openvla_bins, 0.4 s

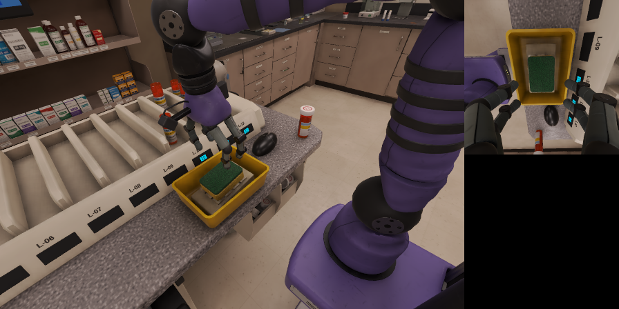R -31 -12 464, 15 69 70, -71 -42 57, 74, tips 18 -45 147, 18 45 146, -18 45 146, -18 -45 147. Camera 1430, -6 -77 -64

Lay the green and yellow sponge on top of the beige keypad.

127 117 119 128 128 128 151 128 128 128 128 128 128 128 128 128 128 128 128
